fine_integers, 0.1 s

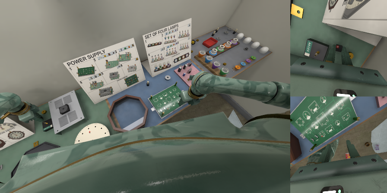R 271 -287 103, 0 0 -100, -2 -100 0, 49. L 392 611 16, -9 16 -98, 88 48 0, 19. Base. Camera 102 -13 627, 44 -9 -89, -21 -98 0
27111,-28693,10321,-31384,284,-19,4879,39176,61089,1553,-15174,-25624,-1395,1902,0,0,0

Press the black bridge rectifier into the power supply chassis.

27370,-28750,11076,-31388,143,-21,4879,39108,61118,5908,-15177,-25621,-1381,895,1,11,0
